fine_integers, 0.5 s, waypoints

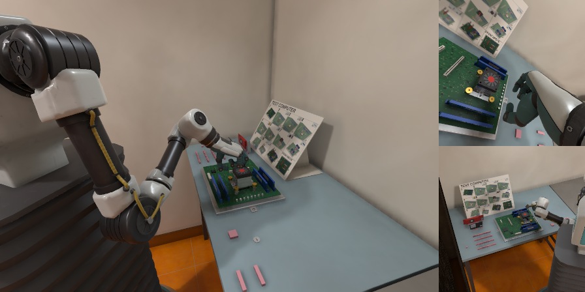R 346 -371 140, 1 -7 -100, 47 -88 7, 16, tips 17 25 106, 17 69 107, 6 44 74, -10 41 66, -21 39 59. Base. Camera -232 -577 510, 84 37 -41, 38 -92 -6
34617,-37078,14049,29722,7517,-57,1619,1699,2506,10609,1718,6894,10710,631,4355,7427,-954,4062,6582,-2110,3883,5949,0,0,0

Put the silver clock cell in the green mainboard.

34547,-37522,13934,29777,7535,-33,1683,1703,2435,10634,1707,6981,10727,630,4381,7448,-958,4077,6609,-2100,3883,5966,-228,-5664,-1951
